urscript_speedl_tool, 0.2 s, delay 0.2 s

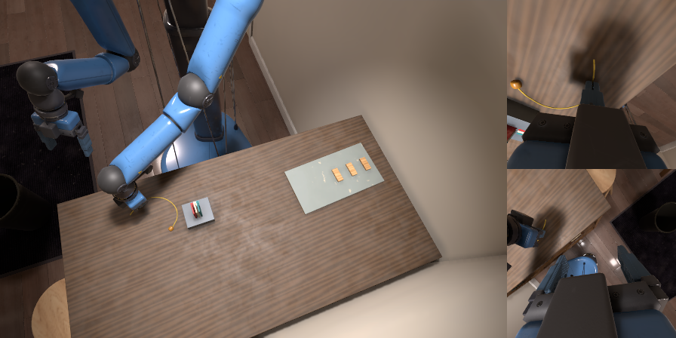R -486 753 362, -11 94 -32, -99 -6 15, 94. L -326 933 251, 0 100 0, -70 0 71, 1. Base. Camera 951, 5 92 38, 100 -6 0

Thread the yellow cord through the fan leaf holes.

speedl(in_tool([0.000, 0.000, 0.000, 0.00, 0.00, 0.00]), a=5) # right
rq_move(0) # right
speedl(in_tool([-0.087, -0.008, -0.108, -0.02, 0.09, 0.04]), a=5) # left
rq_move(255) # left
set_base([0.000, 0.000, 0.00])
